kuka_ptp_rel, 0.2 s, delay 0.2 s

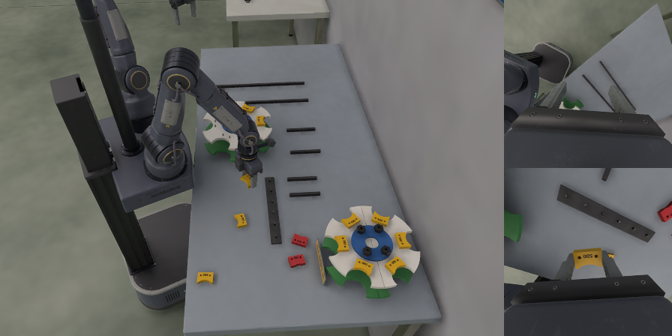R joints -12 13 -40 128 -18 33 -18, 307 -342 959, 0 -1 -100, 9 -100 1, 50. L joints 20 0 8 86 -20 90 -79, 365 386 1222, 0 1 -100, 92 39 0, 81. Torso joints 576. Base. Camera -81 -1185 2036, 29 61 -74, 90 -44 -1

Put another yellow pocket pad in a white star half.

R: PTP_REL {A1 -8.22, A2 1.69, A3 1.83, A4 -0.42, A5 0.76, A6 2.16, A7 13.61}
R: GRIP(38.1)
